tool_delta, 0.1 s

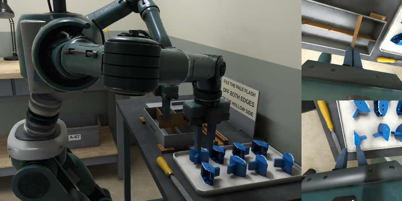R 141 337 682, 0 100 1, 93 0 36, 24. L 56 353 947, 0 100 0, 26 0 -96, 2. Base. Camera 451, 0 30 95, 100 -1 0

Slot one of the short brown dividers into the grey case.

R500500500 L501501504500498500498 B500500500
